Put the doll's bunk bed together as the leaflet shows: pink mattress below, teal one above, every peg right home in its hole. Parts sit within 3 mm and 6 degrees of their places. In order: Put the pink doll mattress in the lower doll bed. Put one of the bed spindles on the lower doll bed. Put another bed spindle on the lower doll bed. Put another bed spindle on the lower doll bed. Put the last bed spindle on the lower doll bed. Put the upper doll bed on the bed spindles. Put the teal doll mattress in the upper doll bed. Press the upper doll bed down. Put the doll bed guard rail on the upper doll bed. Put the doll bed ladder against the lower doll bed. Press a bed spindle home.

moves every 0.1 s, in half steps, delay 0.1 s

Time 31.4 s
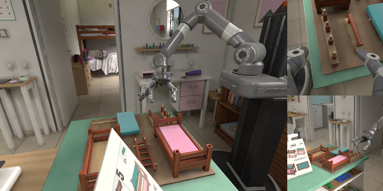C521 R522586454497567426400500504099t500434679i530624657m500556683r470623658e591470526

R500518493t500514499m500508498r500499501
R500520493t500509500m500491499
R498522492t500509500
R500524493t500512500m500488500
R500522496t500511500m500488500
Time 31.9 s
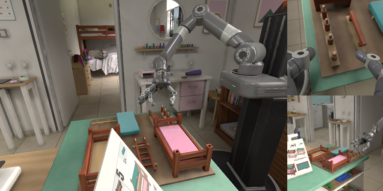C521 R522591452497567426400500504076t500450676i530625656m500550678r470625657e588473527

R499520497t500512500m500488500
R498516499t500512500m500488500
R500512500t500512500m500487500
R502510501t500505499m500494499
R500508500t500510497i500495504m500484495r500496504
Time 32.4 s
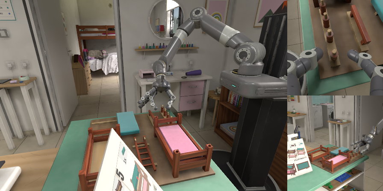C521 R522596451497567426400500504043t500466676i530625656m500533679r470625657e585477528

Rt500503500i500500501m500497500r500500499
R500502500t500504499i500499501m500494499r500499500
Rt500511498i500496504m500486496r500496503
Rt500500501i500501499m500500501r500502499
Rt500507499i500497503m500490498r500499502
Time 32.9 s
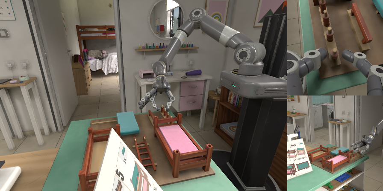C521 R522598451497567426400500504024t500474675i530623658m500521676r470622658e585478529

Rt500496502i500503497m500509504r500503498
Rt500501501m500500502
Rt500507501m500500502
Rt500503501r500501499
Rt500504500m500495500
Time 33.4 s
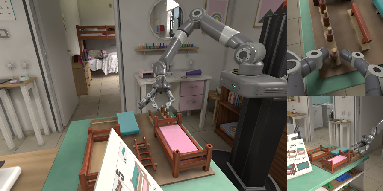C521 R522598451497567426400500504019t500477676i530621660m500520678r470624658e585478529

Rt500502500m500499500
Rt500505498i500503497m500493497r500499500
Rt500509496i500499501m500487494r500496503
Rt500512495i500495504m500482492r500493506
Ri500493505r500493505
